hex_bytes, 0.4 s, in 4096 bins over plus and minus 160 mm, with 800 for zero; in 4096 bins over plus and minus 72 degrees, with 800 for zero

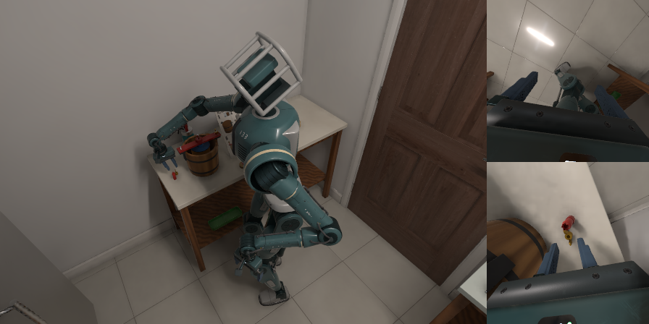R -466 1112 1197, 22 97 6, -94 23 -24, 36. L -45 1187 609, -3 100 2, -77 -4 64, 110. Base. Camera 1939, -4 68 74, 100 6 0

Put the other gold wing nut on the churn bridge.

7E68199A8800800800AB2800800800800800800000800800800
